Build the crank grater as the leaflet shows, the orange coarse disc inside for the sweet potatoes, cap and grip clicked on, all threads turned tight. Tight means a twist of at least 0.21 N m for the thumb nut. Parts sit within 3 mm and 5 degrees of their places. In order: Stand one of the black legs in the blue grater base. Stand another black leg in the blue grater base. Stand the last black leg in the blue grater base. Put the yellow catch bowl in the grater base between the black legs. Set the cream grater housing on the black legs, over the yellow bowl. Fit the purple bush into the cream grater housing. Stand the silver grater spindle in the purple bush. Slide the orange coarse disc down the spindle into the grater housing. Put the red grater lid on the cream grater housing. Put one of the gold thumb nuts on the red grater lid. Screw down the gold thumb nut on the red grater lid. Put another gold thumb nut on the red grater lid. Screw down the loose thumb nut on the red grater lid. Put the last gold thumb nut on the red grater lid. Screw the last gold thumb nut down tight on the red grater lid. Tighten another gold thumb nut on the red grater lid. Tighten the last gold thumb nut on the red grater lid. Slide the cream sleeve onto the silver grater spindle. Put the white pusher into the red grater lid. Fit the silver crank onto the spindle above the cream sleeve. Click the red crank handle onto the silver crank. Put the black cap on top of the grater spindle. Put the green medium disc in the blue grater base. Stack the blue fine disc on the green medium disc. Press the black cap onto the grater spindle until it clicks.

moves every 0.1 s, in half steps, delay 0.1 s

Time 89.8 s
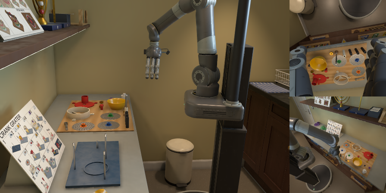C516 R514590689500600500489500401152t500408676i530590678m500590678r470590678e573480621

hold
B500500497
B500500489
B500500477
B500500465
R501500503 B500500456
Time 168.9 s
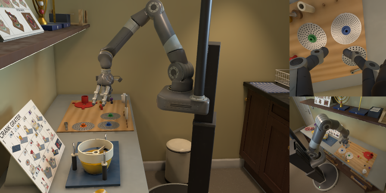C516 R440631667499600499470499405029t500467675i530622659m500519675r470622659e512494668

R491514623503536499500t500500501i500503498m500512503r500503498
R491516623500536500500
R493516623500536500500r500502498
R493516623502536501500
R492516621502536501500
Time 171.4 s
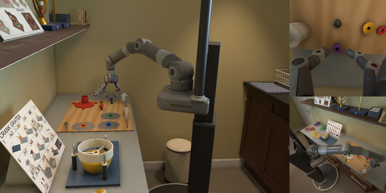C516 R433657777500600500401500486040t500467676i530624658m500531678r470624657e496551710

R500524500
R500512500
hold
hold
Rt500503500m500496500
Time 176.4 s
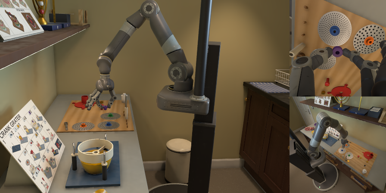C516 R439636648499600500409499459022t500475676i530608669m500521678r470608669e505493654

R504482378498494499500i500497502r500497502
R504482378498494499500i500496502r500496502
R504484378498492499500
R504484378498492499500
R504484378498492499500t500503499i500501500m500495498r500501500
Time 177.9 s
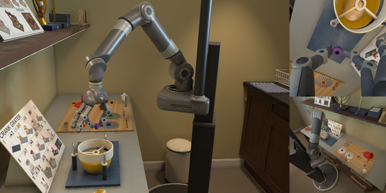C516 R444625545500600499419500441022t500475676i530601673m500521678r470601673e493501611

R509500382499494502500i500508495m500497499r500508495e478542439
R511506395499494502500i500508495r500508495
R510514414497494501500i500508495r500507495
R513526447497496501500i500505497m500496498r500505497
R513538477498496499500t500503499i500501500m500494498r500501500
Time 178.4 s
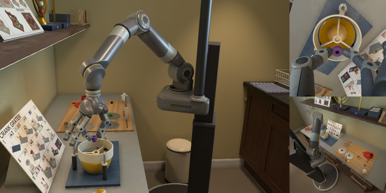C516 R447628519499600499422499437022t500475676i530613666m500521678r470613666e489512596

R508542496t500504499i500497502r500497502
R504538506t500506498i500493504m500491497r500493505
R502522505499500502500i500493505r500492505
Ri500492505r500492505
Ri500492505r500492504
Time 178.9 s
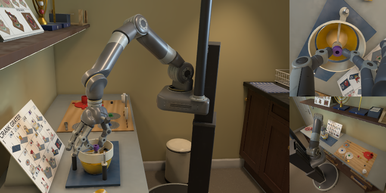C516 R448636519499600499423499436021t500476676i530606671m500520677r470605671e487515594

Ri500495503r500493504
Ri500496502r500494503
hold
R499502502
R499506504i500498501r500498501
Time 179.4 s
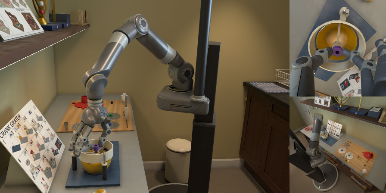C516 R448636519499600499423499436021t500476676i530599675m500520677r470597675e487515594

R499512504
R499514502
R499512502
R499508502
R500504500499500502500
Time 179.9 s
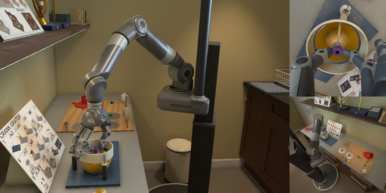C516 R448639520499600499423499436021t500476675i530598675m500520677r470596676e486516594

R500502500
Ri500498500m500491497r500499500
hold
Ri500498501
R500502500
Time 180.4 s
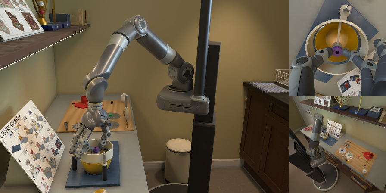C516 R448639520498600499423498436021t500476675i530596676m500520677r470595676e487516594

R500504500
hold
R500504500
R500504500t500503499m500495498
Rt500499500m500499500
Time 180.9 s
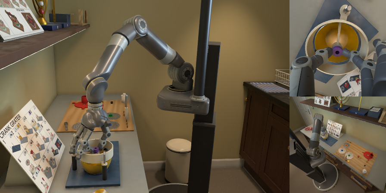C516 R448640519498600499423498436021t500476675i530595677m500520677r470595676e486516594

Rt500498500m500501500
Rt500497500m500503500
Rt500496500m500504500
Rt500495500i500509496m500506500r500509496
Rt500497500i500517491r500517491
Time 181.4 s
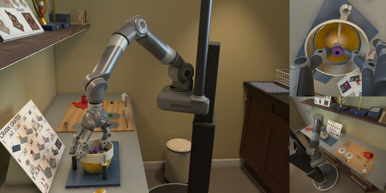C516 R448640519498600499423498436030t500471676i530597676m500525677r470597675e486516594

Rt500498500i500521487m500504500r500517490
R499498502i500516488r500516489
R499494502i500512490r500514490
R500488500i500508493r500511492
R500482500i500506495
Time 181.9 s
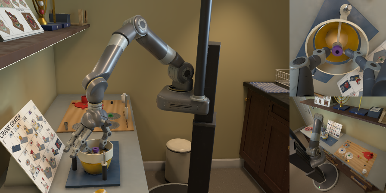C516 R448639520498600499423498436036t500469676i530620661m500529677r470621660e486516594

R500480500501500498500r500502498
R501480498503500497500
R499486497r500501499
hold
hold
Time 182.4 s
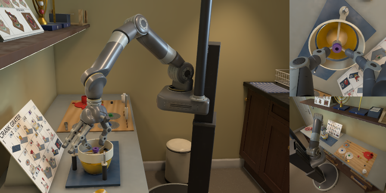C516 R448635519500600500423500436036t500469676i530625657m500529677r470624657e487515594

hold
Rt500505500m500496500
hold
hold
Rt500505500m500496500
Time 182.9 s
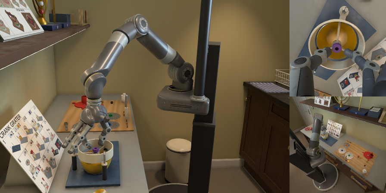C516 R448635519500600500423500436029t500473676i530625657m500525677r470625657e487515594

hold
Rt500504500m500496500
Rt500504500m500496500
Rt500504500
Rt500504500m500496500
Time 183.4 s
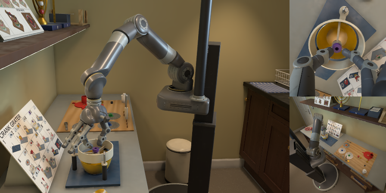C516 R448635519500600500423500436018t500479676i530625657m500520677r470625657e487515594

Rt500504500
Rt500504500m500496500
Rt500504500m500496500
Rt500504500
Rt500504500m500496500
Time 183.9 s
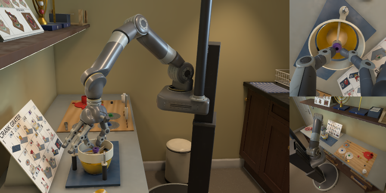C516 R448635519500600500423500436007t500485676i530625657m500515677r470625657e487515594

Rt500504500
Rt500504500m500496500
Rt500504500m500496500
Rm500496500
Rm500496500
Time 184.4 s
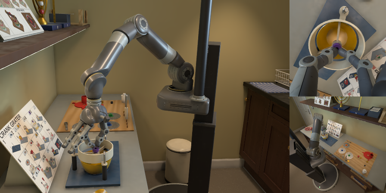C516 R448635519500600500423500436000t500489676i530625657m500510678r470625657e487515594

Rt500508496i500498502m500487494r500498502
Rt500505498i500493506m500493497r500493506
Rt500504499i500493506m500496498
Rt500503499i500492506m500497499r500493506
R500500500i500493505r500494504
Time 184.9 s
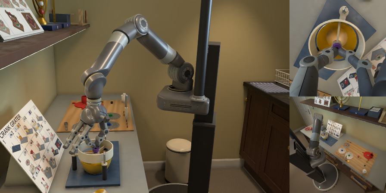C516 R448635519500600500423500436000t500490676i530617663m500509678r470618663e487515594

R500504500t500502499i500494504r500497502
R500510500i500495503r500499501
R500514500r500496502
R500516500r500498502
R499520502t500515493i500501500m500478489r500500499
